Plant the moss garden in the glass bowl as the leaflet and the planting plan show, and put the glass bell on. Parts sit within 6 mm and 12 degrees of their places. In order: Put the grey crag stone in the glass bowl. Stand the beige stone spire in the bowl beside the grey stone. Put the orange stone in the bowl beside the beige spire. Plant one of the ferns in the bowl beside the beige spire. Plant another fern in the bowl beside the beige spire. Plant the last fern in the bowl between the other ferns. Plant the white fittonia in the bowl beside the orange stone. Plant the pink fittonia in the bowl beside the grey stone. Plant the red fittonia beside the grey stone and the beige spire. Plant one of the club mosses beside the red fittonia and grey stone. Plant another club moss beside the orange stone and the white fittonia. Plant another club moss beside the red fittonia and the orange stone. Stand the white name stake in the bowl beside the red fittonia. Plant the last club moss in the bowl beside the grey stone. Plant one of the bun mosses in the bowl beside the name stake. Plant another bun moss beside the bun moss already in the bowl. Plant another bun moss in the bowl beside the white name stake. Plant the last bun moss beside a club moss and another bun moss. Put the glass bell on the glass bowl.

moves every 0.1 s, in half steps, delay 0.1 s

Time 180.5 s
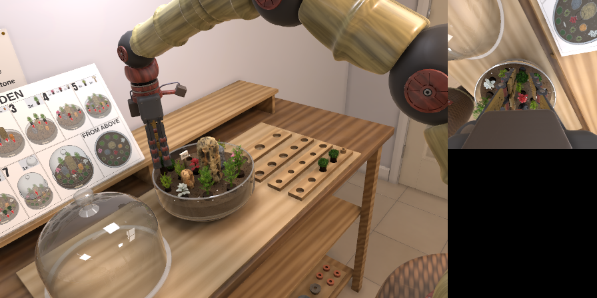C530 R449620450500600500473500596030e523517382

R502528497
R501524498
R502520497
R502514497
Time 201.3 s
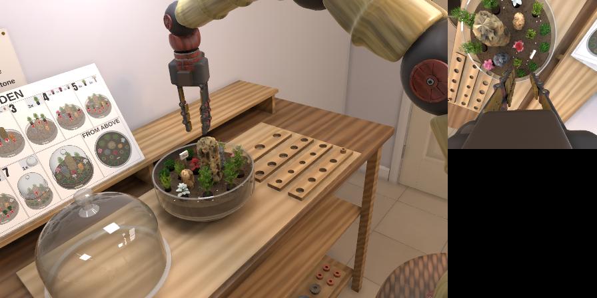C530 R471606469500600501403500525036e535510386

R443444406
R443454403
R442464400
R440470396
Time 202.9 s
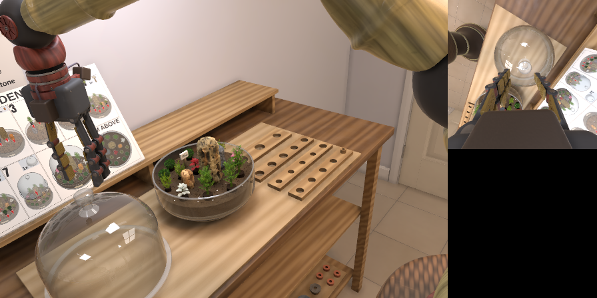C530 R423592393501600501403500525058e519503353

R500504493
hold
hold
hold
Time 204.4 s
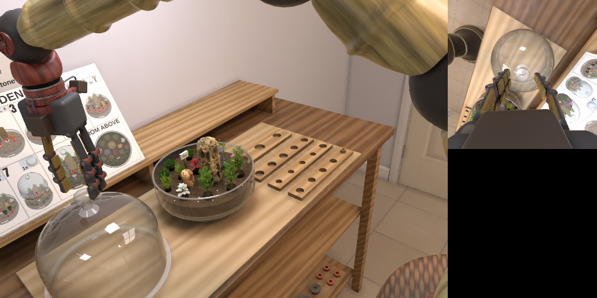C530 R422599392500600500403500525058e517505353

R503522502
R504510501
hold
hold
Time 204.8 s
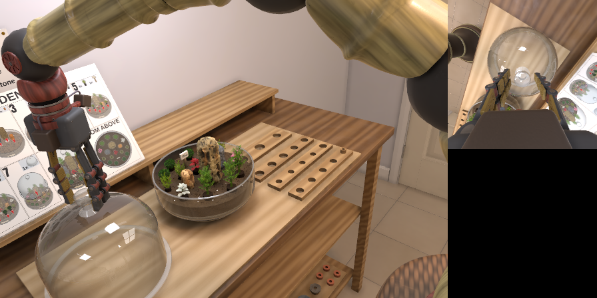C530 R422604392500600500403500525058e516506353

R504496501500500500460
R503496502500500500460
R503496502499500502460
hold
hold
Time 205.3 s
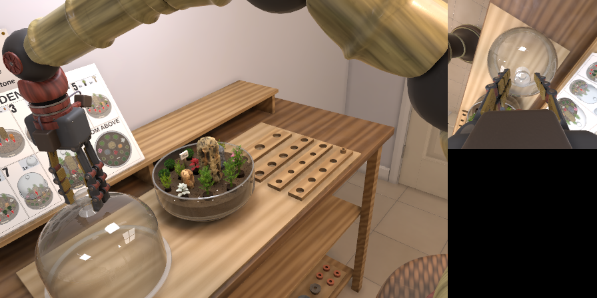C530 R422604392500600500403500525055e516506353

R503496500500500500460
R503498500500500500460
R504498501500500500463
hold
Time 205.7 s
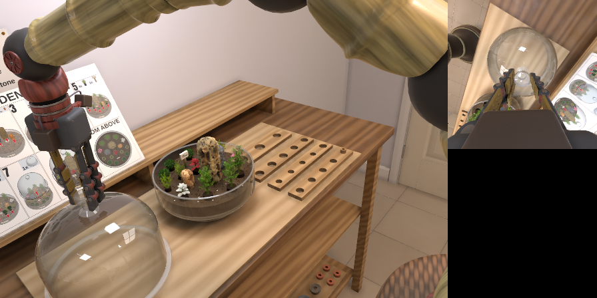C530 R422604392500600500403500525036e517506353

hold
R504496501
R504490501
R504480501
R504462501
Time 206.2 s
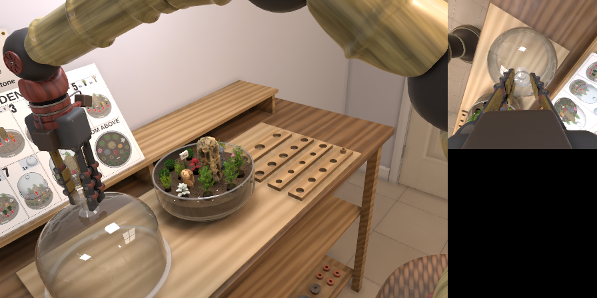C530 R422604392500600500403500525036e517506353

R504442501
R503422502
R508404506
R512394511
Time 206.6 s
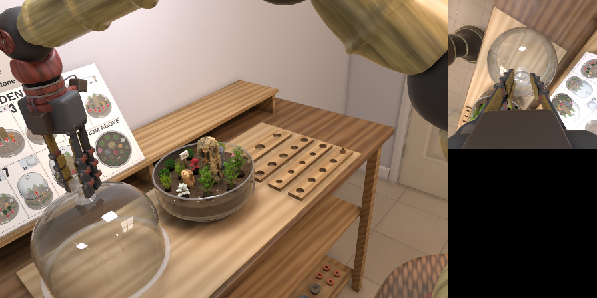C530 R422591393501600500403501525036e519503353

R517392517
R522396524
R527398530
R534404535
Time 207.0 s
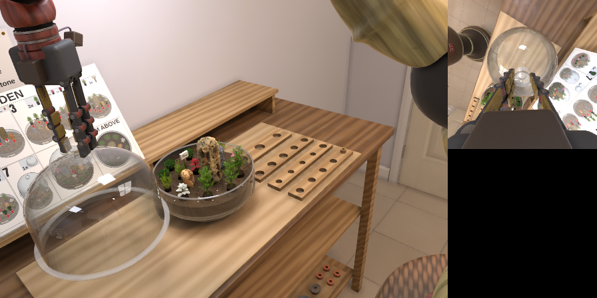C530 R426571397500600500403500525036e523499353

R539408541
R546414546
R549420551
R554428555
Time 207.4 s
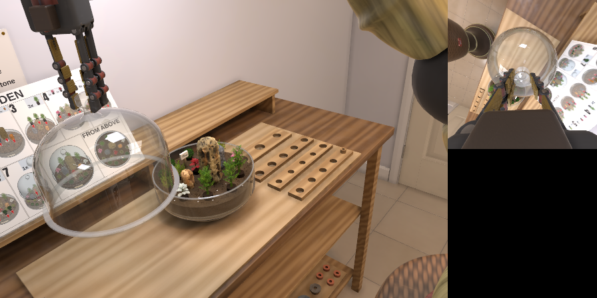C530 R435555406500600500403500525036e528496356

R556432559
R559440561
R561448565
R564458568
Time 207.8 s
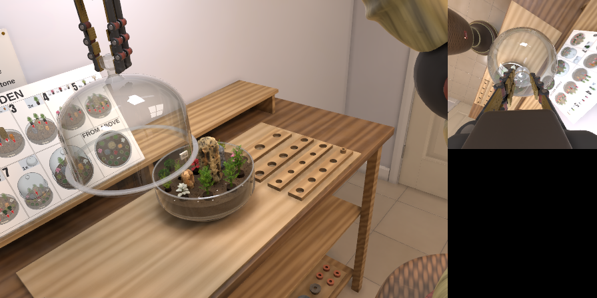C530 R447544419500600500403500525036e533494361

R566464569
R569472568
R569482568
R567498567
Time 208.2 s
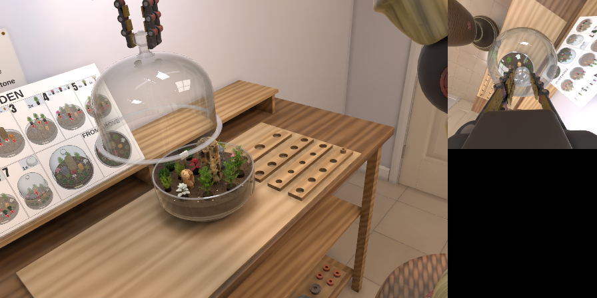C530 R461540435499600500403500525036e539493366

R562510564501500498500
R556526556
R547536544
R535548531
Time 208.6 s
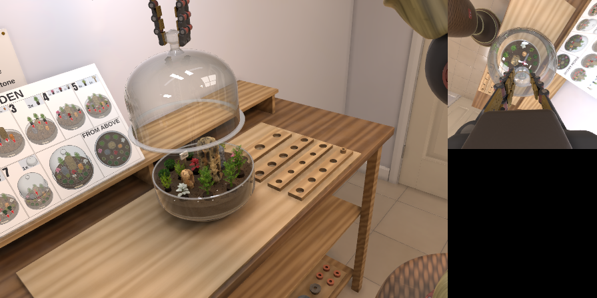C530 R472547448500600500403500525036e544493370

R524552518
R512554507
R506548499
R501540496
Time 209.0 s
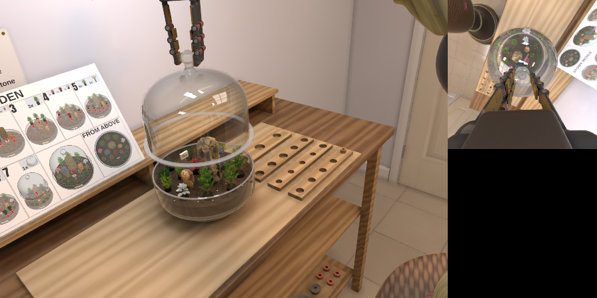C530 R476560451500600500403500525036e546493371

R501530496
R502522497
R504516495
R502510497
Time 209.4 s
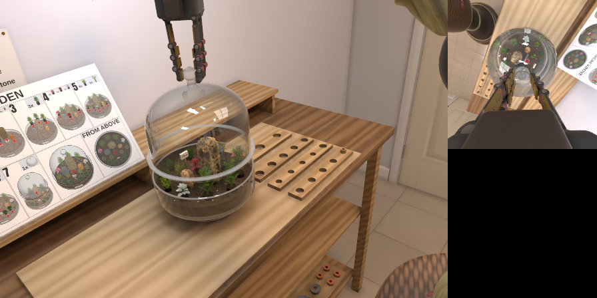C530 R476568451500600500403500525036e545494371

R502506494
R501504496
R501500496
R502496497
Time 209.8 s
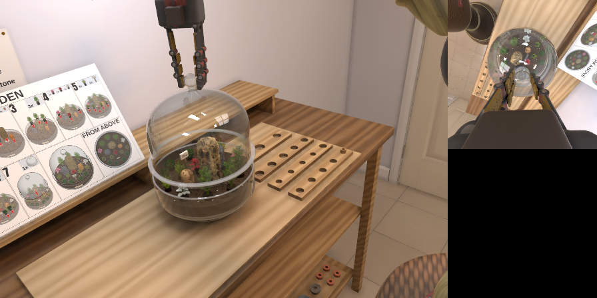C530 R476571451500600500403500525036e545494371

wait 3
R501488496
hold
R500488493
R500488490
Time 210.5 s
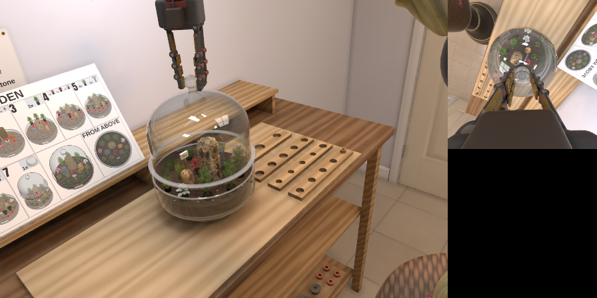C530 R476571451500600500403500525036e545494371

hold
hold
hold
R501494498
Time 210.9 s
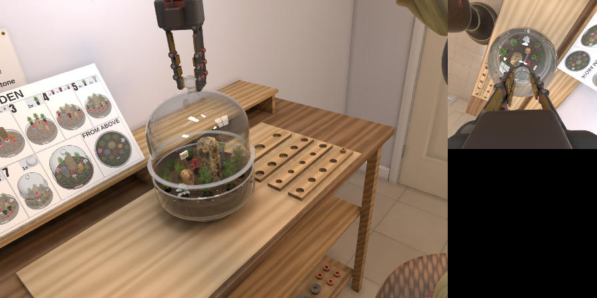C530 R475571450500600500403500525036e545494371

R501498498
R501502498
R501504498
R502506497
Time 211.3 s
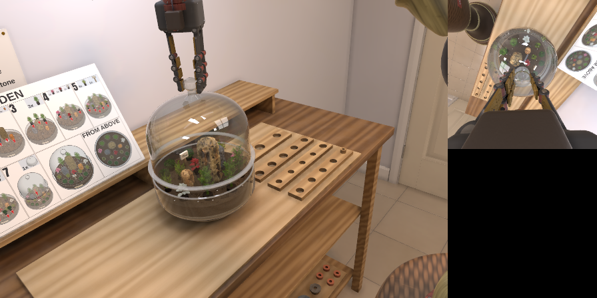C530 R475573451500600500403500525036e545494371

R502504497
R502502497
R502500497
R501500496
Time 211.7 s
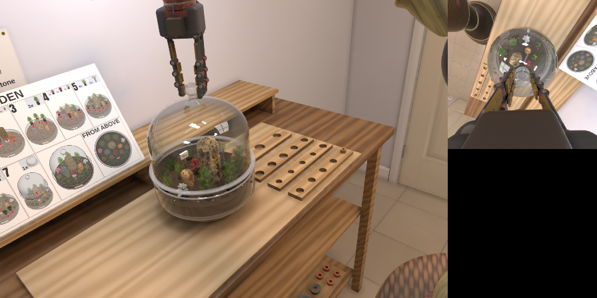C530 R475576451500600500403500525036e545495371

R501498496
R501498496
R502498497
R502496497
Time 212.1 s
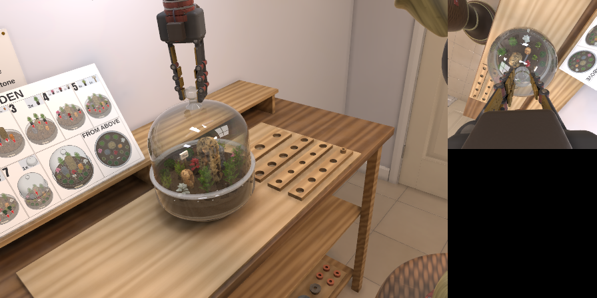C530 R475578451500600500403500525036e545495371

R502496497
hold
hold
R502490497
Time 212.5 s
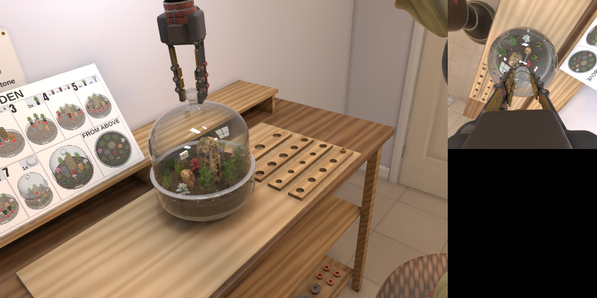C530 R475579451500600500403500525036e544495372

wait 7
R501498496500500500514
R501498496499500502524
R501488496
R502472497500500500535
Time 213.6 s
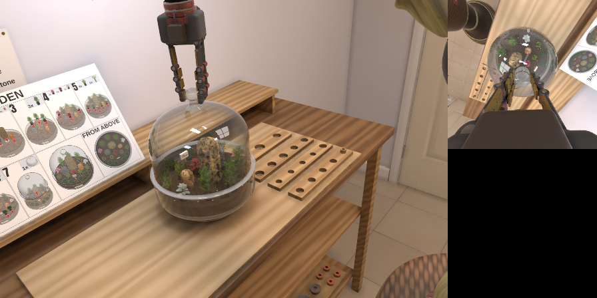C530 R475579451500600500403500525039e545495372

R502448497
R503430492500500500535
R512424484
R526430472500500500529
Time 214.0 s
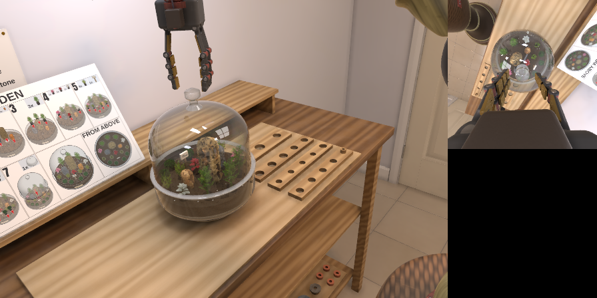C530 R476567450500600500403500525071e546493370

R545442449
R560454432500500500524
R565470426
R557482433500500500518
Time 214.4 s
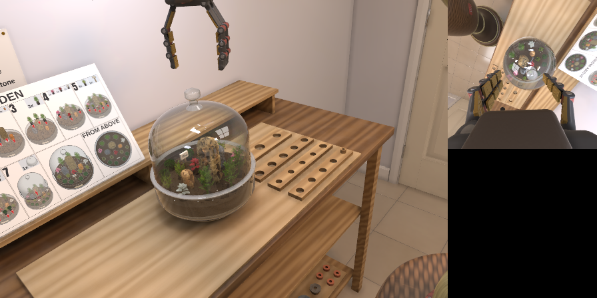C530 R485557439499600500403499525106e557485358

R542494449
R528498466
R513500485
R506498495
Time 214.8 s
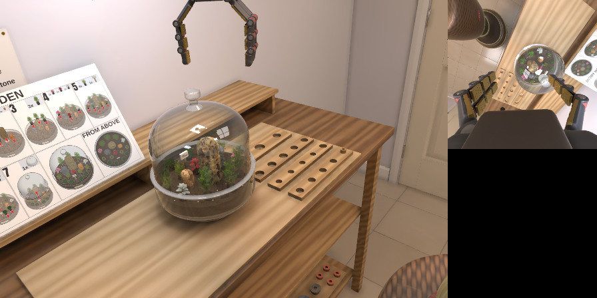C530 R493556430499600501403499525120e563482350

hold
R502496497
hold
hold
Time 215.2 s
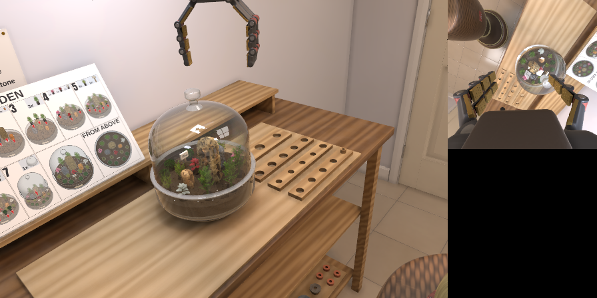C530 R493556430500600500403499525120e563482350

hold
hold
hold
hold
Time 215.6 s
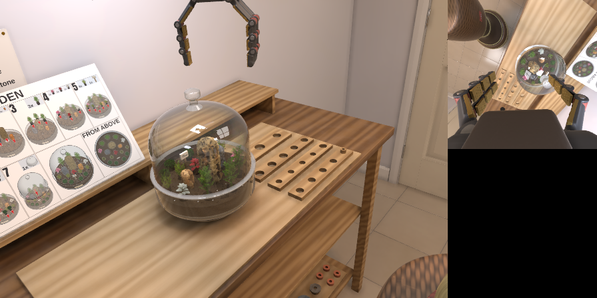C530 R493556430500600500403500525120e563482351

hold
hold
hold
hold
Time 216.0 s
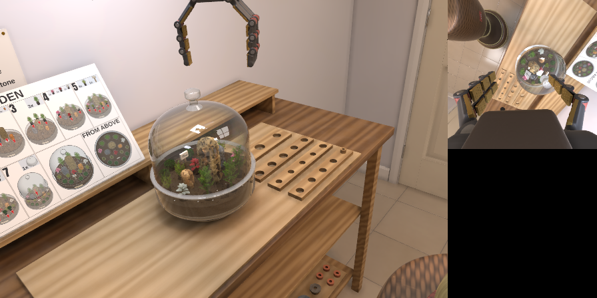C530 R493556430500600500403500525120e563482351

done
